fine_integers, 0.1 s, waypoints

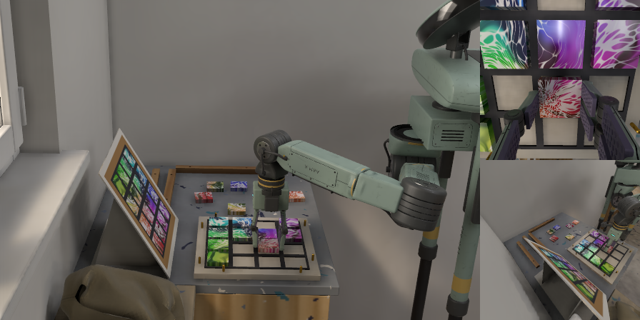R 597 134 46, 0 0 -100, -100 -1 0, 49. Base. Camera 707 1609 847, -2 -93 -37, -100 1 3
59704,13382,4593,22276,-22142,31,4895,0,0,0

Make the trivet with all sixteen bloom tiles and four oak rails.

59623,13328,4142,22319,-22090,-7,3980,3,-49,-3
